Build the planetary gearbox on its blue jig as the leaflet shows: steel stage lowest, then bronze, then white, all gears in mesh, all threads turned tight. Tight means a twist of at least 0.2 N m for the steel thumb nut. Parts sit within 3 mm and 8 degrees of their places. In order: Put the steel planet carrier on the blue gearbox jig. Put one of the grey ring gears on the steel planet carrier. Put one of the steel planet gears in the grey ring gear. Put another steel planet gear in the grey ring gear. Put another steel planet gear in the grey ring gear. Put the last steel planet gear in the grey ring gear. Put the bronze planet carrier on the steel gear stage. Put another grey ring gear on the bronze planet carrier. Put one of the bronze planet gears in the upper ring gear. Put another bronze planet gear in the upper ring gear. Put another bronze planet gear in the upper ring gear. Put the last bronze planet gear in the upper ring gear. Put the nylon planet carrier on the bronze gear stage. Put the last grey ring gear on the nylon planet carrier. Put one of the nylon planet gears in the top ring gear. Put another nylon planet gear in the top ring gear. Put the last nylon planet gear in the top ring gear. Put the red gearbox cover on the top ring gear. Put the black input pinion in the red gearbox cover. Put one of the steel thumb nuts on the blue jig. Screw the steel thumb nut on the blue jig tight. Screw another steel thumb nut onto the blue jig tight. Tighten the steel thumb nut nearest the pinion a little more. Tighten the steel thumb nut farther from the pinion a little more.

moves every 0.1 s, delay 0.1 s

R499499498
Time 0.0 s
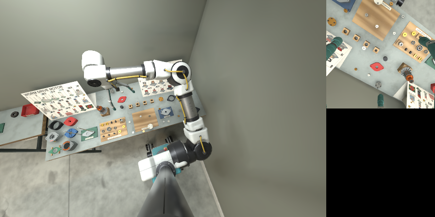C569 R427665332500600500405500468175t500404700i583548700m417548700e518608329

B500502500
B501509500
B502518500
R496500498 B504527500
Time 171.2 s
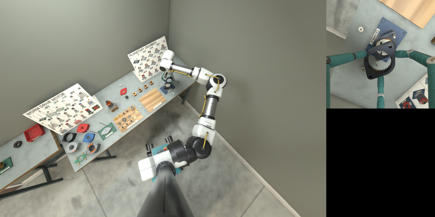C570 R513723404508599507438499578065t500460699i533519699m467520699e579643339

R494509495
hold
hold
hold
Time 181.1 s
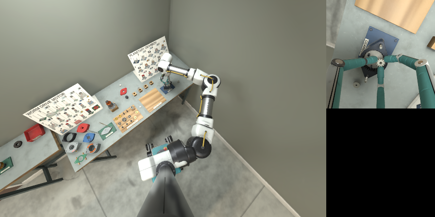C570 R507733404502600499446502584016t500486700i513507699m488507699e573648342

hold
R500500498500499500500
R500501498
R499502498
R499503499
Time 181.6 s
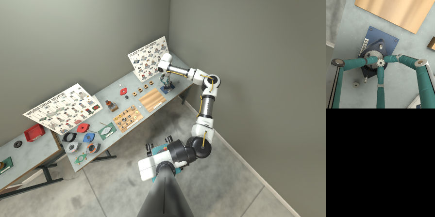C570 R507734404502600499446501584016t500486700i513507699m488507699e573649342

hold
Rt500503499i497498499m504497499
Rt500501500i499499500m501499500
Rt500499500i501500500m499500500
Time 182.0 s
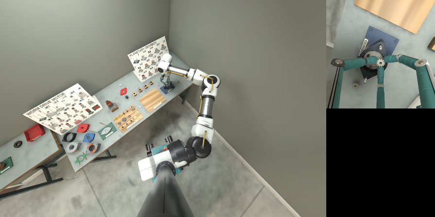C570 R507734404502600499445501584016t500486700i513507699m488507700e573649342

Rt500499500i501501500m499501500
Rt500498499i502502500m499501499
Rt500498500i503502501m498502500
Rt500497500i505503501m497502500
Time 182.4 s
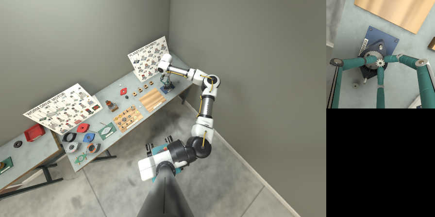C570 R507734404502600499445501584019t500484699i513507698m486508699e573649342

Ri505503501
Ri506503501
Ri505503501
Ri504503501
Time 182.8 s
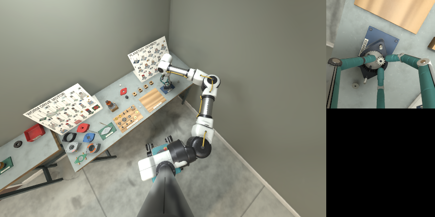C570 R507734404502600499445501584025t500481700i516509699m484510700e573649342

Ri501501501
Ri497499500
Ri497498500
hold
hold
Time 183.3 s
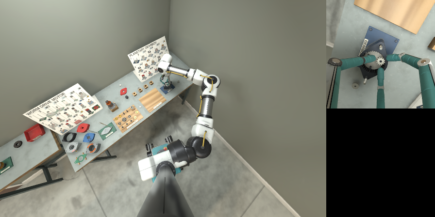C570 R507735404502600499445501584026t500481700i518510700m484510699e573649342

R498491497
R496483495
R491479492500499500500t500499500
R486480487500497500500
R480485482500495500500
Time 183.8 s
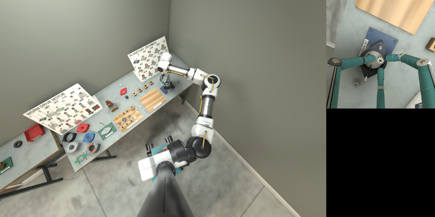C570 R506731403502600500445501584025t500481700i517509700m483510700e573648341

R473489476500494500500
R466495469500492500500e489497503
R459501463500490500500i501501500e485498504
R453507458500488500500e481501505
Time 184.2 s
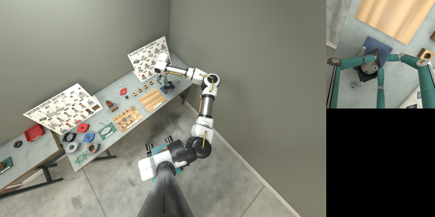C570 R499727397502600500440501580026t500480700i517509700m483510700e571646342

R449512455500487500500e477505506
R447514453499487501500e474505506
R446516452499486501500
R445516451500486501500
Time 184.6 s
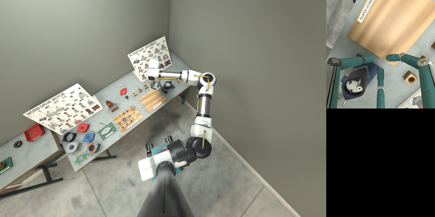C570 R484731384502600500430501572027t500480700i518510700m483510700e564646344

R445516451500486501500m499500500
R445516452500486501500
R446516452500486501500e460508503
R446516452500486501500
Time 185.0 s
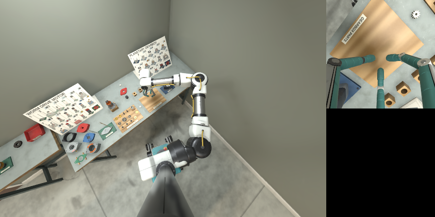C570 R466736369501600500420501560027t500480700i518510700m483510700e553649346

R447516452500487501500
R453516457500488501500
R460516464500490501500
R472515474500493501500
